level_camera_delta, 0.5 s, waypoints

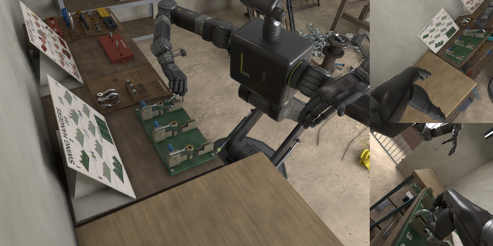R -8 793 943, 2 88 -47, 58 -40 -71, 0, tips 17 36 106, 19 54 109, 6 45 62, -10 43 56, -22 42 51. L 382 549 584, 0 100 0, 98 0 22, 96, tips 15 12 123, 21 -106 124, 4 -106 125, -13 -107 122, -28 -104 102. Base. Camera 861, 2 71 71, 100 -2 0

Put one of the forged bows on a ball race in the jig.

R500502500500500500515t500489500i498512499m500498507r500499503l500499503 L500500500 B500500500
